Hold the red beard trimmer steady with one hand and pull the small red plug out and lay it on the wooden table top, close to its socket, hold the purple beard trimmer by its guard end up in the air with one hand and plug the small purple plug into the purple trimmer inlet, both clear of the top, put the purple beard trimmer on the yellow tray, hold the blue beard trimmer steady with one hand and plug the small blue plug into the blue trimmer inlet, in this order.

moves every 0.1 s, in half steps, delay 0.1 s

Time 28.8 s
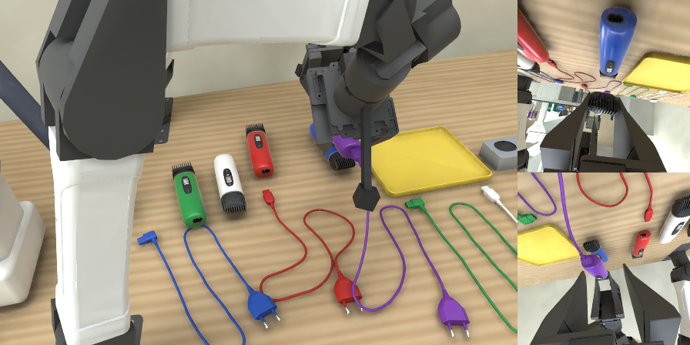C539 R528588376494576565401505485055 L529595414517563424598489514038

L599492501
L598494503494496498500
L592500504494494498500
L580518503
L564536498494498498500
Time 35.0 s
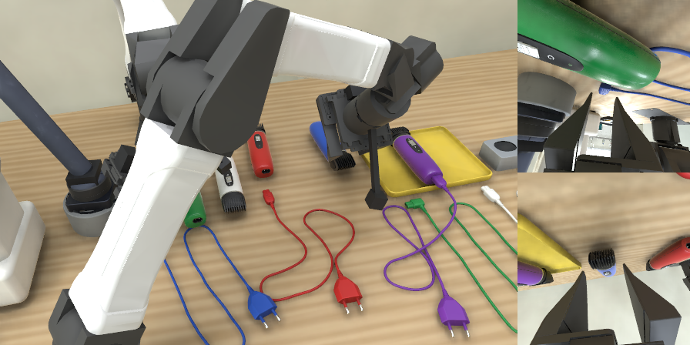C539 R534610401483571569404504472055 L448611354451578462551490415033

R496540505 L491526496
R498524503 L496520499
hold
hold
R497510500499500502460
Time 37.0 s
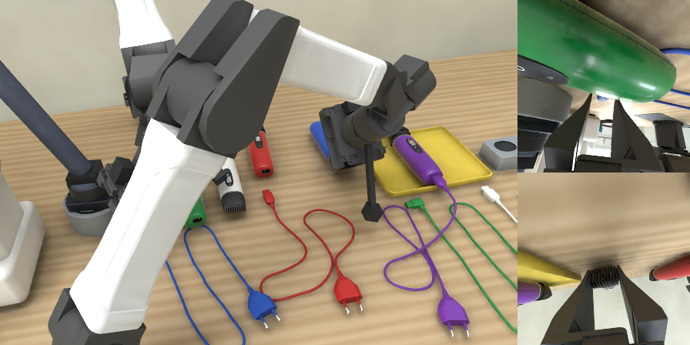C539 R533616402483570569404504472038 L446614352451578461551489414033

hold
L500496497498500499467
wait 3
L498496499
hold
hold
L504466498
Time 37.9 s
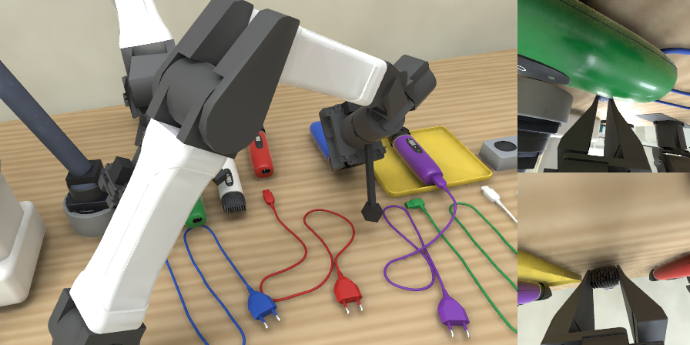C539 R533616402483570569404504472038 L446614352451578461550489414015

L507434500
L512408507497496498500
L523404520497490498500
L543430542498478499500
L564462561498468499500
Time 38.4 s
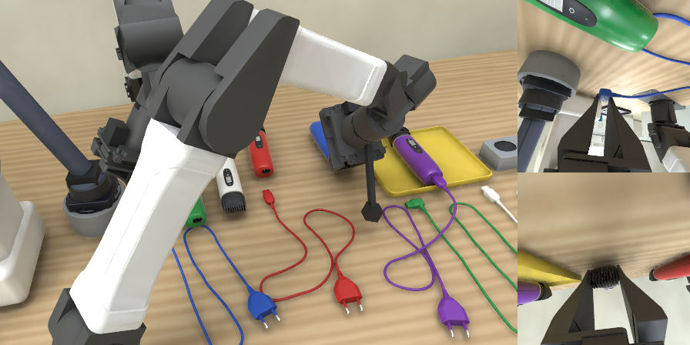C539 R533616402483570569404504472038 L449598355453578458554488417015

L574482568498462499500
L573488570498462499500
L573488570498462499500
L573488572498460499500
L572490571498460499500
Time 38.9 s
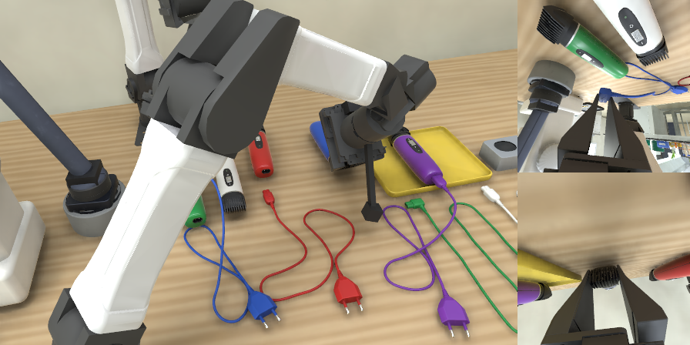C539 R533616402483570569404504472038 L468593372470578445578487438015

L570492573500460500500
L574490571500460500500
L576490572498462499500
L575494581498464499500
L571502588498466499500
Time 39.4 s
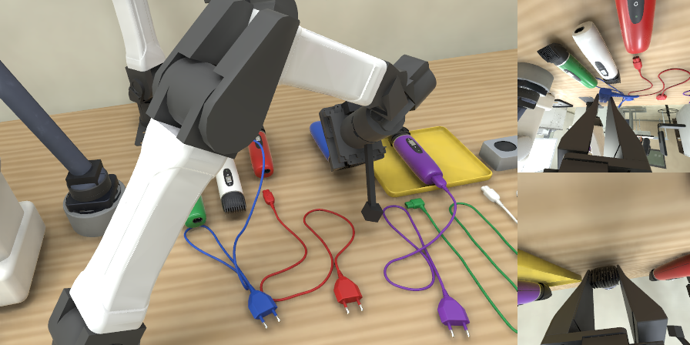C539 R533616402483570569404504472038 L486591390490577438593486467015

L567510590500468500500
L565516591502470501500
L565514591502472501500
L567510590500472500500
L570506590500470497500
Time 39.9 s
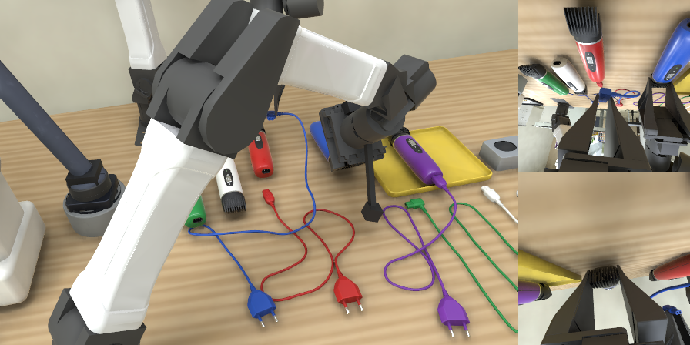C539 R533616402483570569404504472038 L502594411505578438599486490015

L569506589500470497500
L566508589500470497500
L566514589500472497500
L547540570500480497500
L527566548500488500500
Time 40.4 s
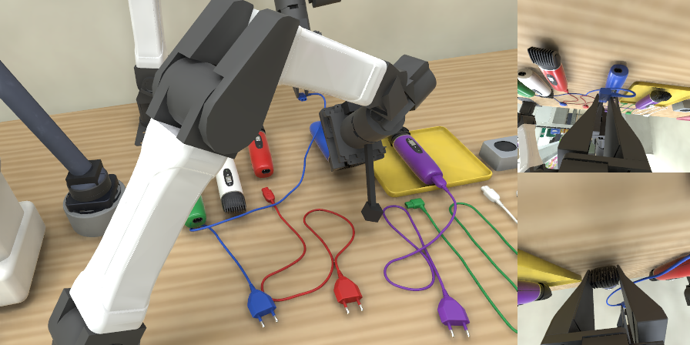C539 R533616402483570569404504472038 L518597433522578441598484515015

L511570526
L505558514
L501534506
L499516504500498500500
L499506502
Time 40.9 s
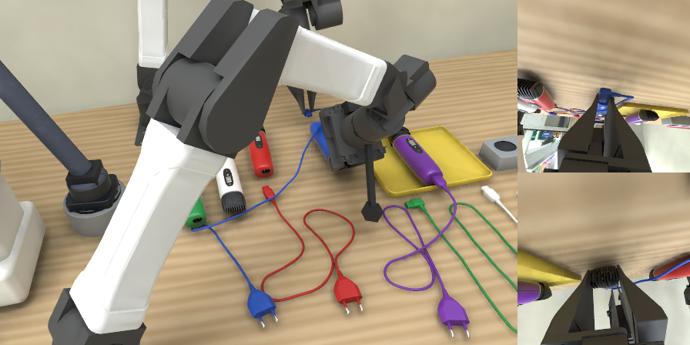C539 R533616402483570569404504472038 L522610440525578443597483520015

hold
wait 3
L507506490510498507500
L516508479517496510500
L521506476517494510500
L517504478512496507500
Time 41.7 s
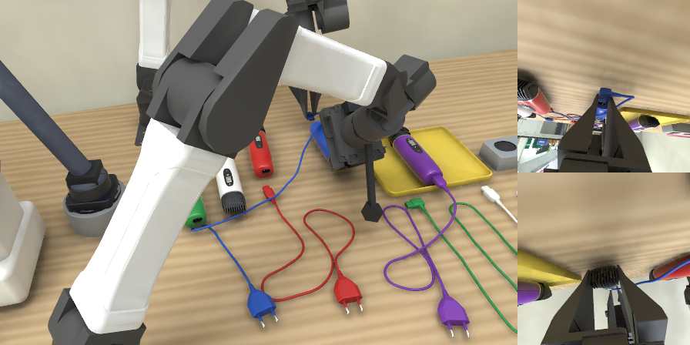C539 R533616402483570569404504472038 L523611437523583449597486521015

L509502484
hold
hold
hold
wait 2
L497504490502500504500
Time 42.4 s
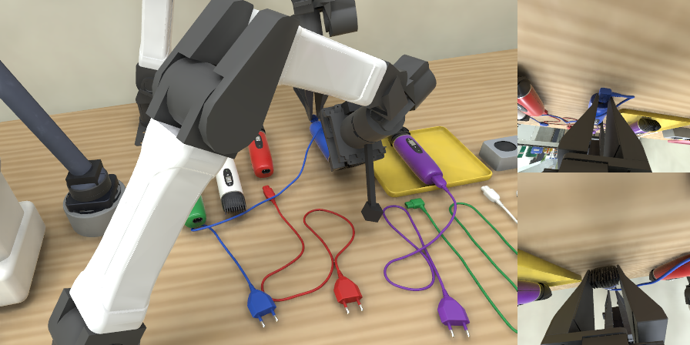C539 R533616402483570569404504472038 L525611435522585452597487521015

L494506481
R495506504 L491504478
R493504510502498501500 L494502485497500500500
L502502491
R493504510 L509502494
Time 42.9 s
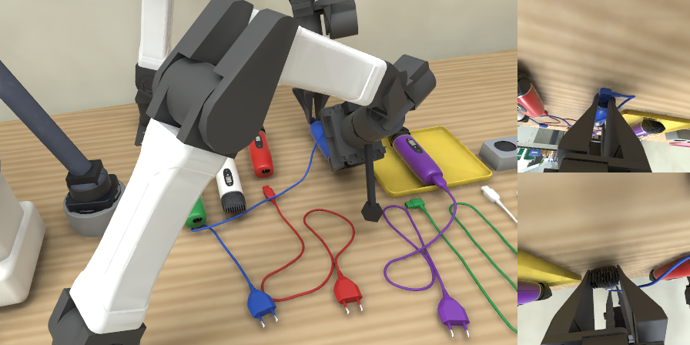C539 R533616403483570569404504472038 L524612432521586453597488522015

R492502511 L504500491496502499500
R492500514504496501500 L499498484495504496500
R488498519507494500500 L502496481491504496500
R485494526509494502500 L505496476491506496500
R485496526509494502500 L506496475490506497500
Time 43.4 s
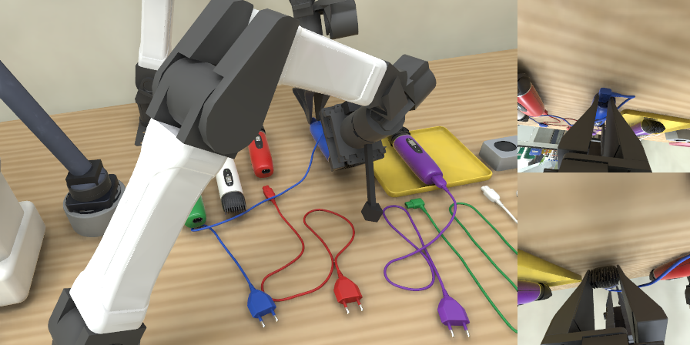C539 R533616403483570569404504472038 L525612432521585452597488522015

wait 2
R488498516504496501500 L509494484494504498500
R491502508502496501500 L510492493497502500500
R491504508 L502492491
L494492488
R490500510 L501494488
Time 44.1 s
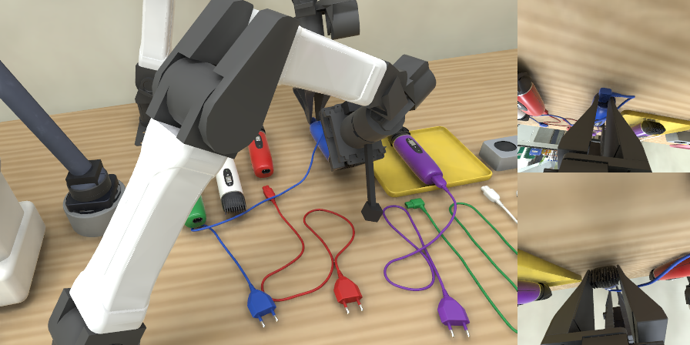C539 R533616402483570569404504472038 L524612432520586453597489522015

R490500513504496501500 L510494487
R488498519507496500500 L509490482492504497500
R486494525509494502500 L509486474489506494500
hold
R486492525
hold
hold
R492500511502496501500 L504492488495502496500
R497506500499500502500 L500498500498500499500
R496508499499500502500 L499498502500500500500
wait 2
L503488500502502497500
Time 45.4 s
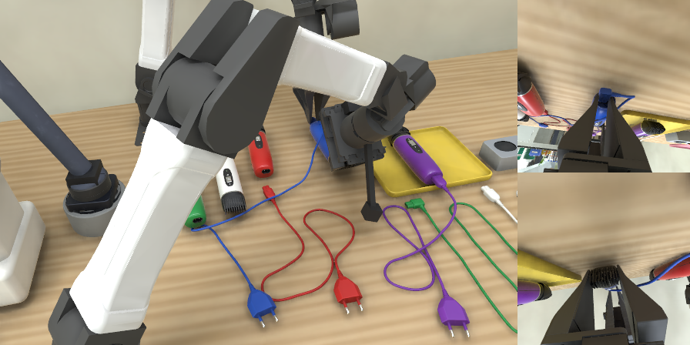C539 R533616402483570569404504472038 L524612432520586453597489522015

R496508499 L506482499505502494500
L507482500
hold
L504492498501502498500
hold
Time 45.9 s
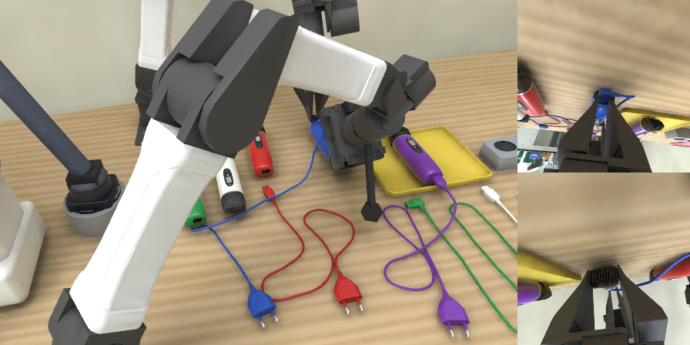C539 R533616402483570569404504472038 L525610433521587455597487521015

hold
L503494500
hold
L500502500497500498500
L496508502494500498500
L495512494493502500500
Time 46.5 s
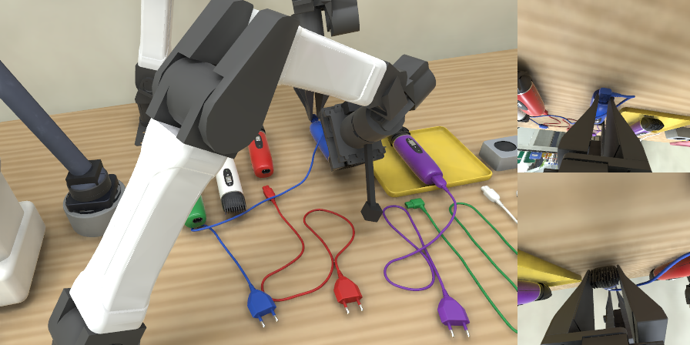C539 R533616402483570569404504472038 L525611433522586454597487521015

L497512488496500502500
R495506504 L499506484496500499500
R492504507502498501500 L499502482494502498500
R494502508 L504502485
L510504487
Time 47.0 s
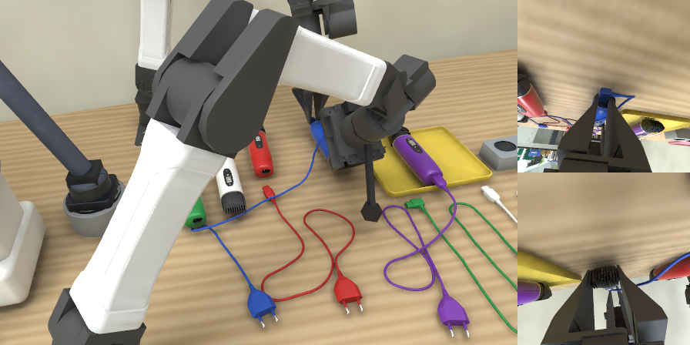C539 R533616403483570569404504472038 L524612432522585453597487522015

R493502510 L508502483
R490500513504496501500 L501500478492506497500
R488498519507494500500 L505498474491506496500
R486496525 L508496469488508496500
R485496526507494500500 L510496470488508496500
L510496470
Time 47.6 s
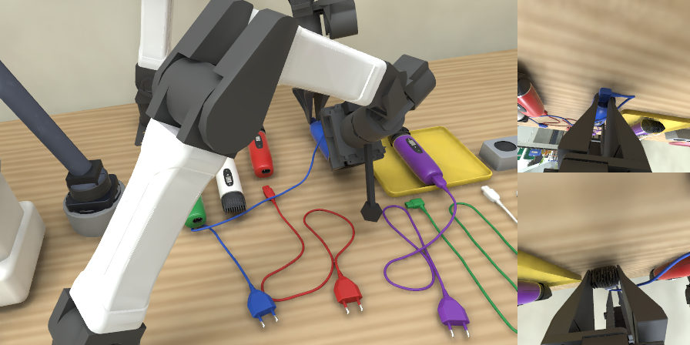C539 R533616403483570569404504472038 L525612432522585453597488522015

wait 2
R482498527509492502500 L511488466486508495500
R479500532509490502500 L513484460485510494500
R472496541513488502500 L516486445479512492500
R467494550516486502500 L521488428474514488500
R459488562520482503500 L525478414468518486500
R450482573526478502500 L529468402462526481500
R445478584530474503500 L531458388457532478500
R438470596535470504500 L535446374451536476500
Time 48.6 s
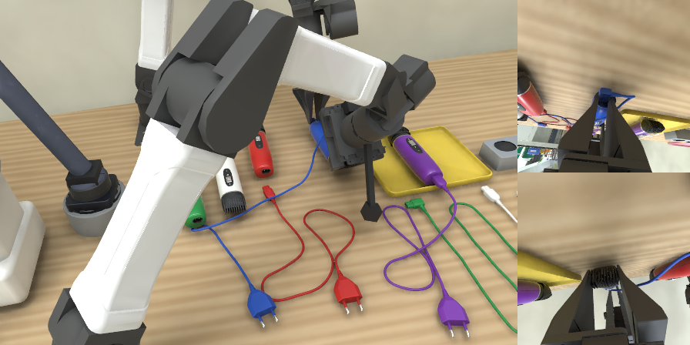C539 R533616403483570570404505472038 L525612431522585452597488522015

R424452618545462504500 L537428348439542472500
R410436640555454504500 L540410320428548466500
R399424652560450503500 L543402305425554464500
R390416660565446504500 L545396294423560462500
R385414664566444502500 L537390293416556459500
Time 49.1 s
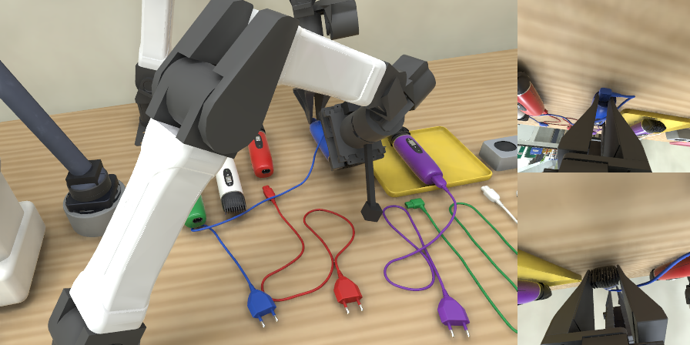C539 R533615404482569570404505471038 L526612429522584451597487521015

R383412667569442502500 L530386293408552456500
R380410670570440500500 L532384287408556456500
R381408669 L535384286414564458500
R391420649560448503500 L531396308425558464500
R408434626552454504500 L526410335434550471500
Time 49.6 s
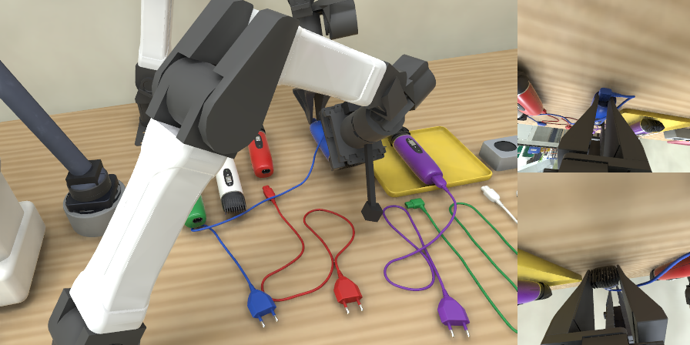C539 R533615405483569570405506471038 L526611429523584450597487522015

R422446604543462502500 L520428363445540476500
R439458582533470502500 L515446389456532479500
R456472562524478501500 L514462418468524483500
R472486541516486502500 L511480446478516489500
R488498519507494500500 L509494472489508494500
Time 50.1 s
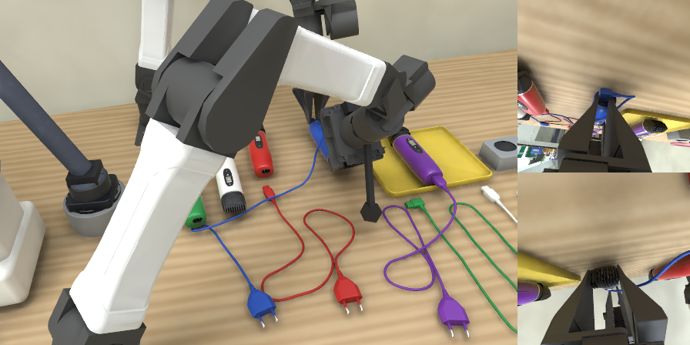C539 R533616402482570569404504472038 L524612431520585452597489521015

R500506500499500502500 L506506495498502499500
R502508497497500500500 L506508499501500498500
R502508497 L506508499
hold
hold
L504504498
L503500500500500500511
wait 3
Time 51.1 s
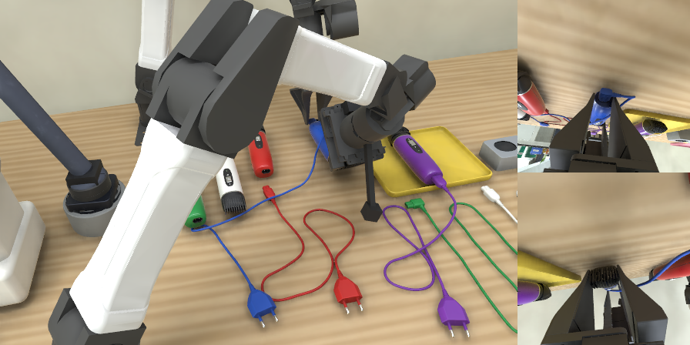C539 R533616402483570569404504472038 L524612431520585452597489522026

L506498499
L506480499500500497500
L504464501498502496500
L498470513489502494500
L491486526481502496500
L488498536477502498500
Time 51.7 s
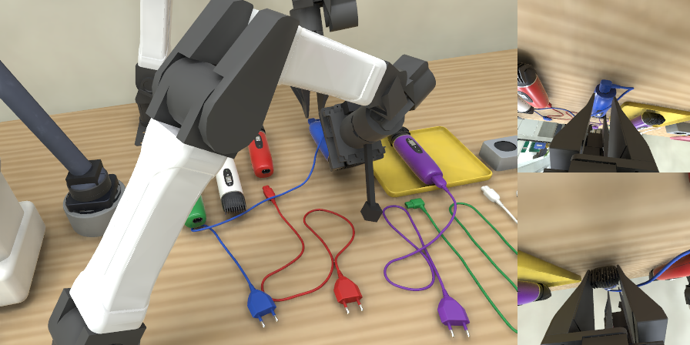C539 R533616402483570569404504472038 L524608433522583448597488522026

L488506536477502498500
L491518528483502500500
L493530520492502501481
L495532506496500502500
L495526496
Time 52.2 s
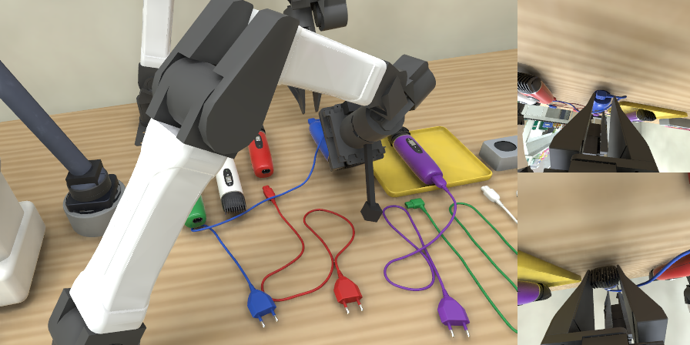C539 R533616402483570569404504472038 L523611440522575437597489521015

L496518495
L498516496
hold
hold
L500504497
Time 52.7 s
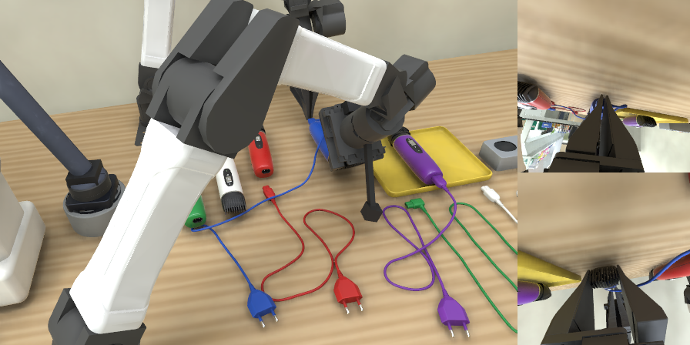C539 R533616402483570569404504472038 L522614439522575437597490522004

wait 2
L504502491
R498506503 L510498480497502500500
R486500522506494502500 L514488465491506496500
R474494545516488502500 L516476449482510491500
R458486569523480502500 L518466426471516488500
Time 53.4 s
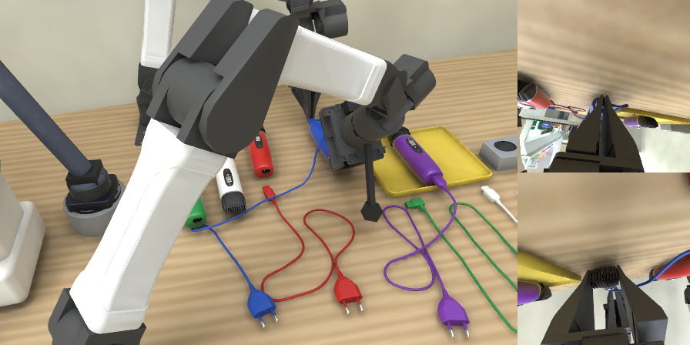C539 R533616403482571569404504472038 L523614437522574437597490522004

R444476588532474504500 L519454404462524484500
R429468602538468506500 L524442391457528478500
R415460614542462507500 L527432380452534474500
R401450626548456509500 L528426369446538472500
R393442637554452508500 L521420358440540473500
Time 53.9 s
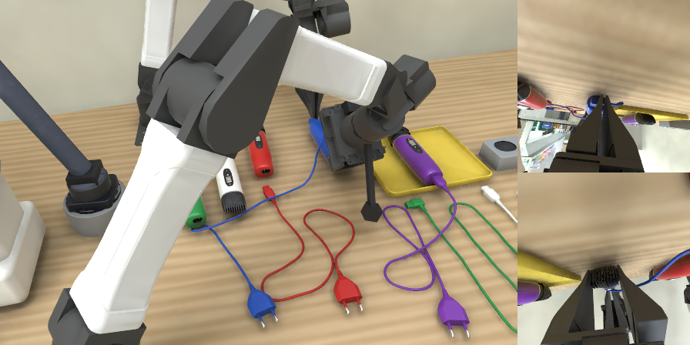C539 R532615404482569570405504470038 L527613436524573436597486520004

R406432642558454503500 L494426351438536486500
R419426649561456496500 L476428345432534494500
R409424655561452498500 L480426343433536490500
R397424655562450501500 L490422343432540484500
R395422657563450502500 L490422343
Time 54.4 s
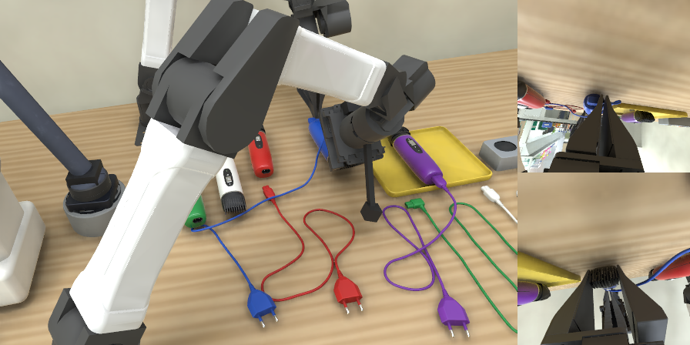C539 R532615404482569570405505470038 L527612436525572435597485521004

L490420343
hold
R397422655
R394422655563448502500 L493420342432542484500
R383422657564446505500 L501418346433542480500
R375420657564444508500 L508414346
R389412665569444502500 L491416338430540487500
R402402671571446496500 L476418332425536494500
R392400674574444498500 L481414331426538489500
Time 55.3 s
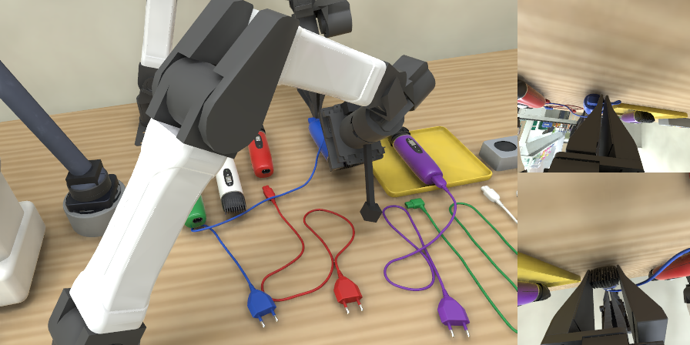C539 R532615404482569570405505471038 L527612436525572435597486522004

R380402677574440501500 L490410330425544484500
R378402676 L490410330426548482500
R379400675574440501500
R379402675
hold
R377400675573438502500 L491408328
R367400675574436505500 L501404328425550476500
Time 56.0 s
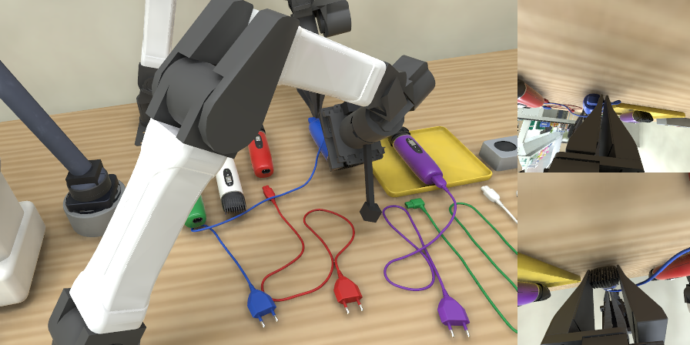C539 R532615404482569570404504471038 L527612436526572435596486523004

R360398677575434506500 L505402326425552474500
R371390683580436500500 L490402320420548483500
R383380690582438494500 L472404314416544492500
R373378693584434495500 L479400312415546487500
R359380695584430501500 L486396312417552481500
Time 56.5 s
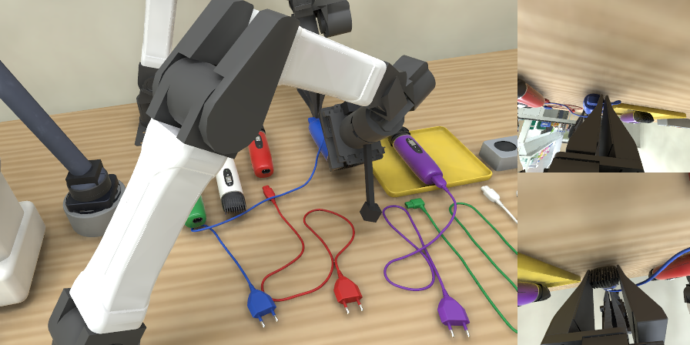C539 R532615404482569570404505471038 L527612435525572435596487523004

R358380693 L487396310416554479500
hold
hold
R380396667573440500500 L486410335428546483500
R398412643563448500500 L483426360437540488500
R415428621550458500500 L482442384449532492500
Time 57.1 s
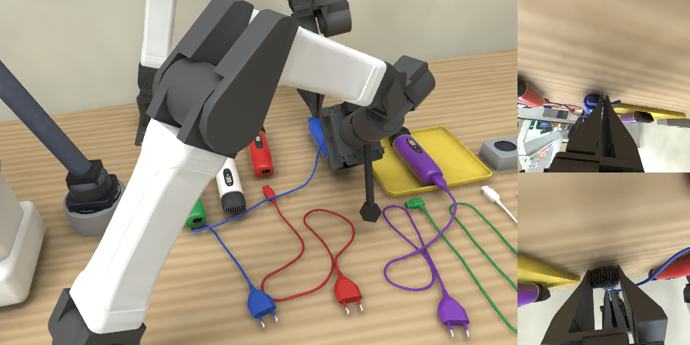C539 R532615405481569570404504471038 L527612435525572435596486523004

R433442597539468502500 L484456408458524496500
R452460571529476502500 L487470430468516499500
R472478547520486500500 L491480456480510500500
R490492523509496502500 L492492481490502503500
R506506502500504500500 L492504501499498504500
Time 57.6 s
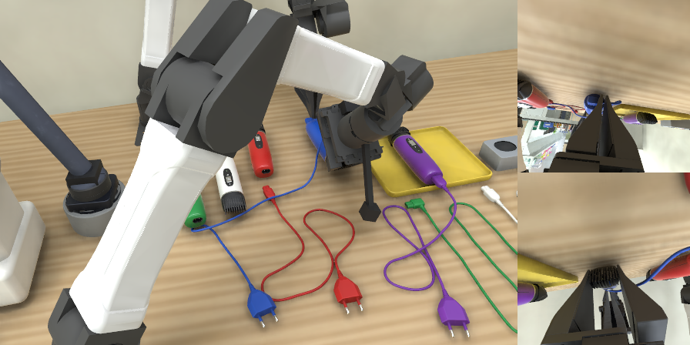C539 R532616403481570569405504470038 L525613437522574436597488520004

R508508499498504499500 L493504502500498503500
L494502498
L494502495498498503500
R506506502
hold
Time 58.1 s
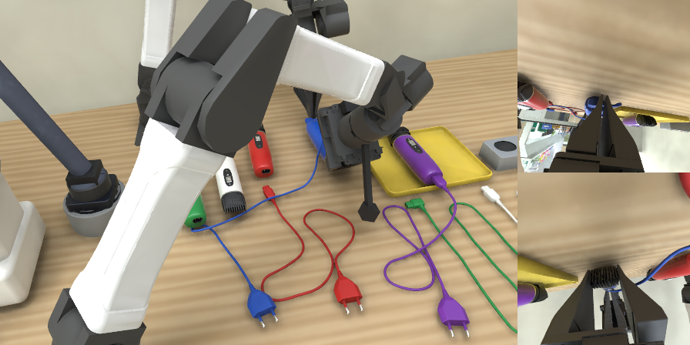C539 R532616402481570569404503471038 L524614438523575438597489521004

L494500498
L494498508497498500500
L491498516496498499500
L486498512
L484498501
L487498490500498500500
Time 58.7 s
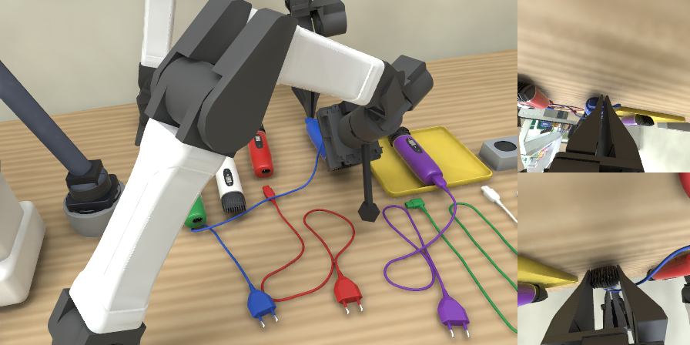C539 R532616402481570569404503471038 L523614441524574437597489523004

L493500490
hold
hold
hold
L497496498
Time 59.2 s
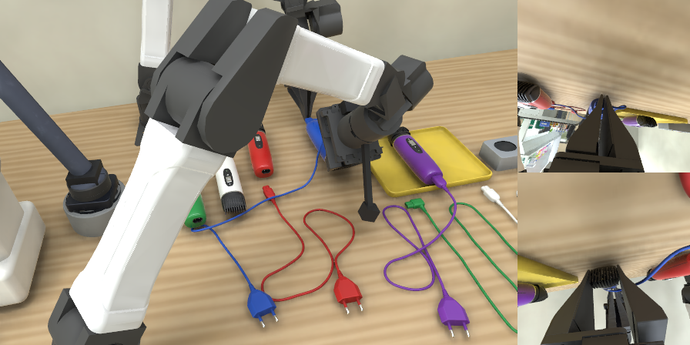C539 R532616402481570569404503471038 L521614439524574437596490524004

L496496495
L499498492
L503498490
R501506508501500498500 L502496487497502498500
R498502516504498498500 L504490481494504495500
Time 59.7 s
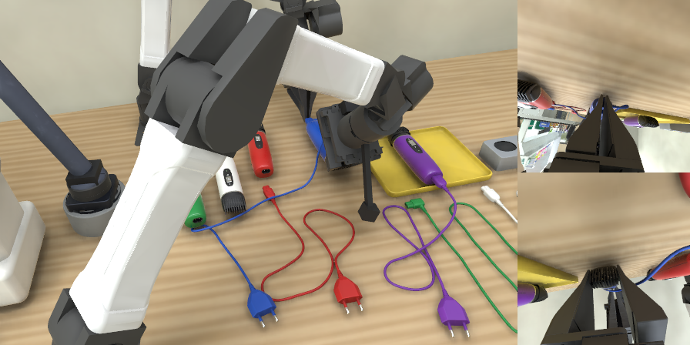C539 R532616403481570569404503471038 L521614438524574437596490524004

R492500524508494499500 L509484472488506493500
R483498532510492500500 L511480466486508492500
R482496534 L512478464484510491500
R483496532510492500500
R483496532
hold
R481494536513490500500 L512476461
R472490551517486500500 L514470445476514489500
R459482572524480501500 L517460428468518486500
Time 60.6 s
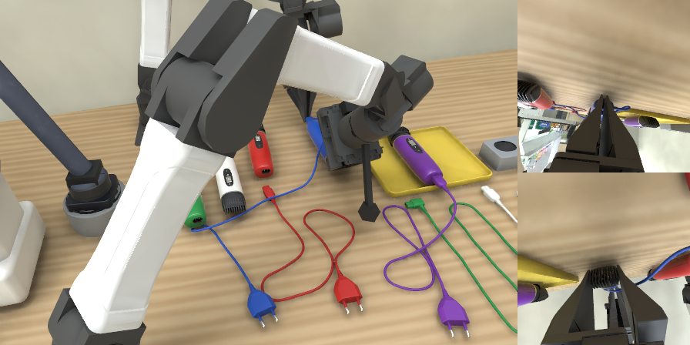C539 R532616403481570569404504471038 L521614437524574437597489524004

R447468595534474501500 L518448406459524482500
R431454616543466502500 L521438386451530478500
R416444629550458503500 L524426371445536474500
R403434640556454505500 L527416360441542468500
R408428643559454502500 L516416355438540473500
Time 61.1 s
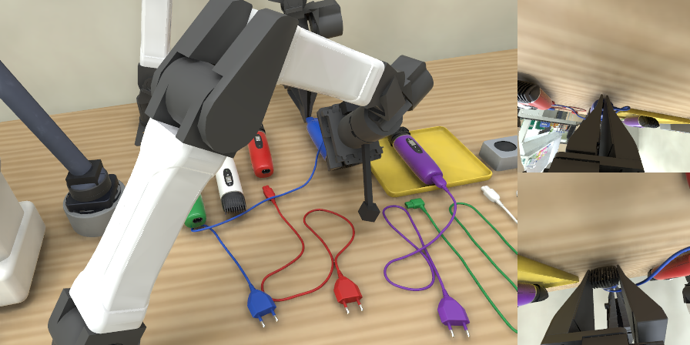C539 R532616404481569570405504470038 L522614436524573436597489523004

R415422647560454497500 L505418354437534480500
R410420650561452498500 L507414353437536478500
R402418651562450501500 L511412351436542472500
L513412352
R402418651 L513412352436544472500
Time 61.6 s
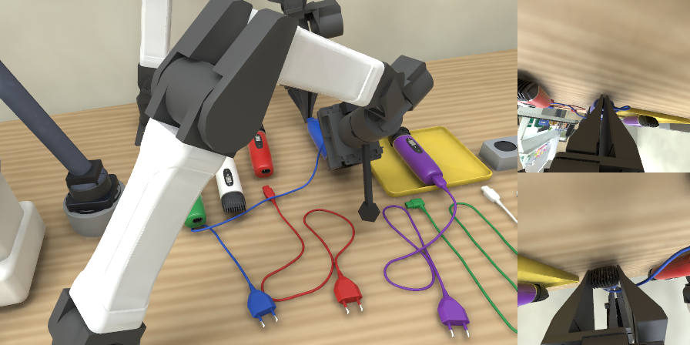C539 R532616405481569570405504470038 L522614435524572435596489524004

hold
hold
R419432625552458501500 L509426377447536478500
R437448598540466500500 L505440404459528482500
R453464572529476502500 L504456431470520487500
R471480546517486500500 L505472456479512492500
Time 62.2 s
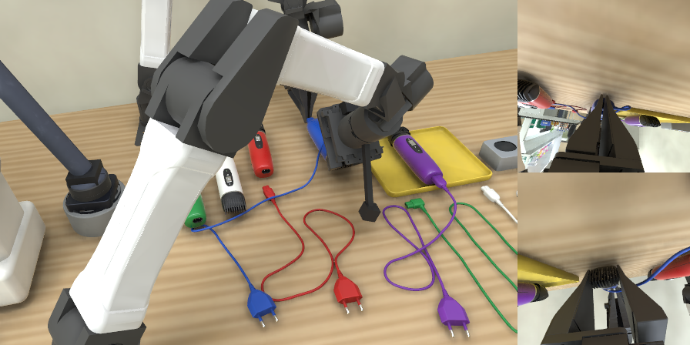C539 R532616404481569570405505470038 L522614435524572435597489523004

R490494520507494500500 L502488481491506496500
R504506498497502500517 L496494505500498500500
R506506495497504500500 L484470528503498500500
R505504496497502500500 L470440547500498500512
R504486495 L464424548
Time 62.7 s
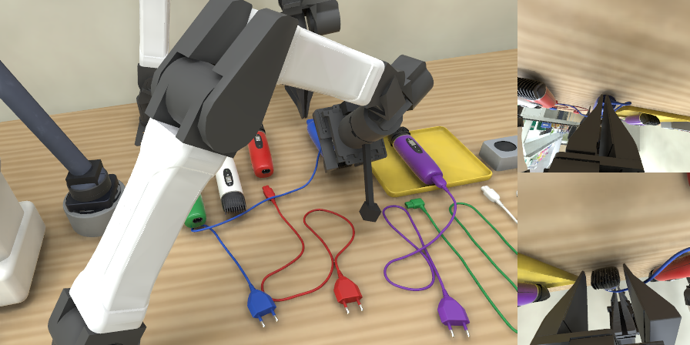C539 R533616402483571568404504472055 L519611440523575438597489523004

R503466490 L467424540497500498519
R500446477 L472438527
R498430463 L481450518
R495428454 L492470511
R492436454 L499484504
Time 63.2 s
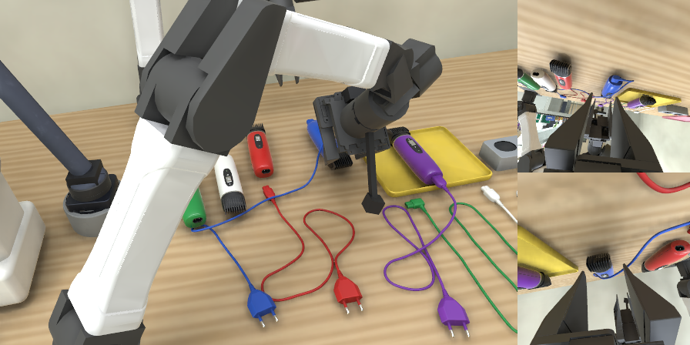C539 R532607397482572567404502472055 L512596448523574437597490524032

R487454460 L502492501
R486470469
R487484480
hold
hold
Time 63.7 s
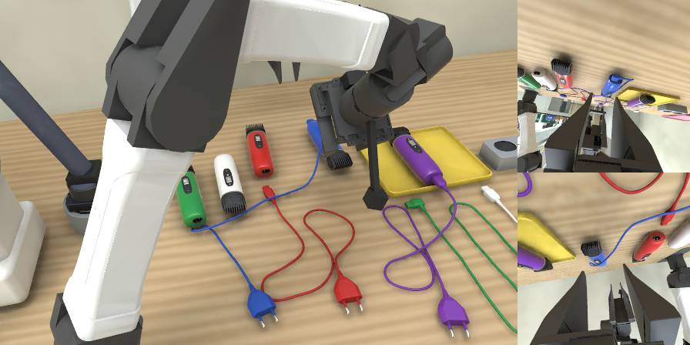C539 R530599390483571568404503472055 L512596449523574437597490524032

hold
hold
hold
hold
hold
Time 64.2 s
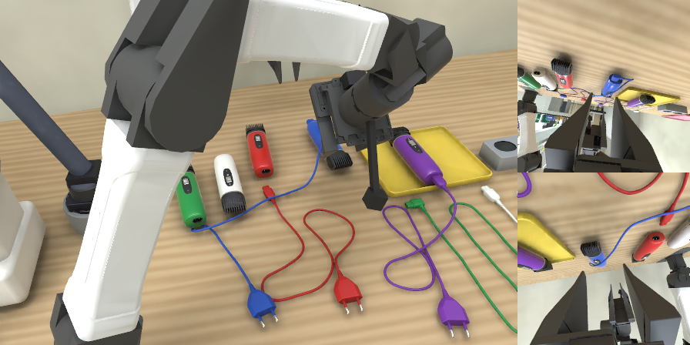C539 R530599390483571568404503472055 L512596449523574437597490524032

hold
hold
